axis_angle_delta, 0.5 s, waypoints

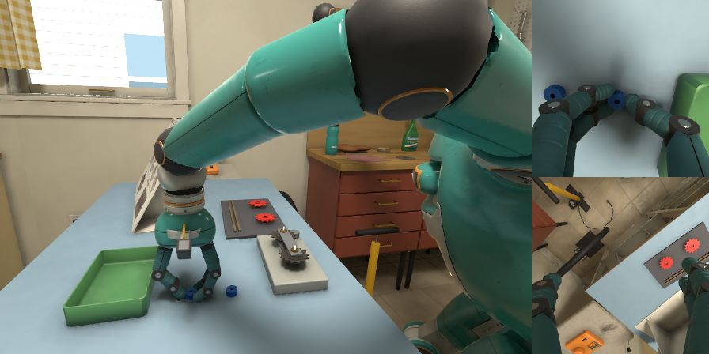R 478 -167 341, 0 0 -100, 0 100 0, 126, tips 0 -75 146, 12 74 147, -12 74 147. L 523 425 16, 1 0 -100, 81 59 1, 10, tips 0 13 145, 12 -15 146, -12 -13 146. Base. Camera 253 725 318, 40 -88 -26, -91 -42 3

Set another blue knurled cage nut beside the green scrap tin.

right position: 0.0 0.0 0.0
left position: 0.1 0.0 2.8; rotation: -0.44 0.58 0.69 0.1; gripper: 2.9; thumb: 0.0 1.0 0.0; index: 0.0 -0.9 0.0; middle: 0.0 -0.9 0.0
base: 0.0 0.0 0.0
